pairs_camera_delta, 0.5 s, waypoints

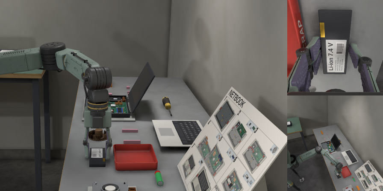R -148 183 1408, -4 96 27, -99 -1 -10, 51. Base. Camera 592, 4 -96 -28

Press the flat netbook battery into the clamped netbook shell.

position x=+1 y=-1 z=-1 rotation rx=+0.0 ry=+0.6 rz=+0.4 grip=-10 | base forward=+0 left=+0 turn_left=+0.0
